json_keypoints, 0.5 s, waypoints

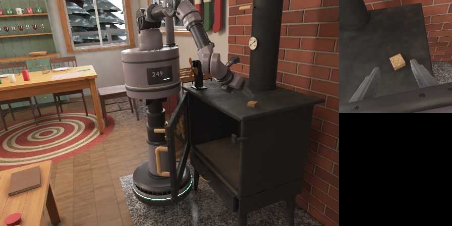R 543 267 929, -18 75 -64, 97 23 0, 65. Camera 1407 -395 1249, -89 31 -35, 35 93 -7
{"arm": {"points": [565.1, 177.5, 1005.7, 502.1, 257.5, 929.2, 584.7, 277.2, 929.0]}}

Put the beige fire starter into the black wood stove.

{"arm": {"points": [562.6, 238.4, 959.3, 493.8, 312.4, 881.9, 574.5, 339.0, 882.1]}}
